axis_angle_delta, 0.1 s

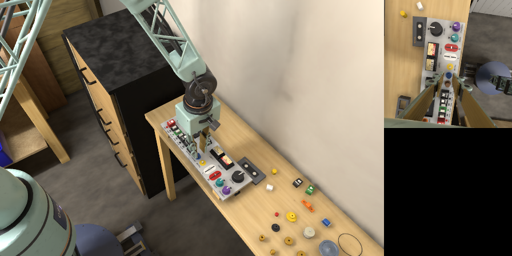R 664 -127 87, 0 0 -100, -100 -3 0, 29. Base. Camera 331 -625 947, 33 54 -78, 84 -55 -2

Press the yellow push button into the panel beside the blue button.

position: 3.3 -3.2 1.7; rotation: 0.55 0.83 -0.06 0.2; gripper: 3.1
base: 0.0 0.0 0.0
